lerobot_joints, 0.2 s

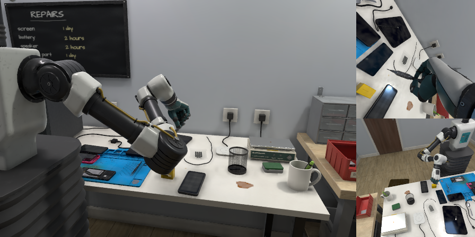R joints 5 54 129 25 -93 21, 419 -435 197, -8 -38 -92, 100 -7 -5, 0, tips 18 36 106, 19 54 108, 7 45 63, -10 42 56, -22 42 51. Torso joints 308. Camera -560 -607 543, 94 18 -29, 19 -98 1
{"j1.pos": 4.7, "j2.pos": 53.8, "j3.pos": 128.9, "j4.pos": 24.8, "j5.pos": -93.3, "j6.pos": 20.9, "grip.pos": 0, "thumb_x.pos": 17.6, "thumb_y.pos": 35.6, "thumb_z.pos": 106.0, "index_x.pos": 18.7, "index_y.pos": 54.1, "index_z.pos": 108.2, "middle_x.pos": 6.9, "middle_y.pos": 44.6, "middle_z.pos": 63.0, "ring_x.pos": -10.0, "ring_y.pos": 42.4, "ring_z.pos": 55.8, "little_x.pos": -22.0, "little_y.pos": 42.2, "little_z.pos": 50.7, "t1.pos": 308.4}

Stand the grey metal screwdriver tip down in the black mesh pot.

{"j1.pos": 7.2, "j2.pos": 53.0, "j3.pos": 122.6, "j4.pos": 17.2, "j5.pos": -92.3, "j6.pos": 14.3, "grip.pos": 0, "thumb_x.pos": 18.1, "thumb_y.pos": 41.1, "thumb_z.pos": 103.5, "index_x.pos": 19.8, "index_y.pos": 48.5, "index_z.pos": 105.1, "middle_x.pos": 6.9, "middle_y.pos": 44.7, "middle_z.pos": 63.0, "ring_x.pos": -10.4, "ring_y.pos": 41.9, "ring_z.pos": 56.5, "little_x.pos": -21.7, "little_y.pos": 42.2, "little_z.pos": 50.6, "t1.pos": 308.4}
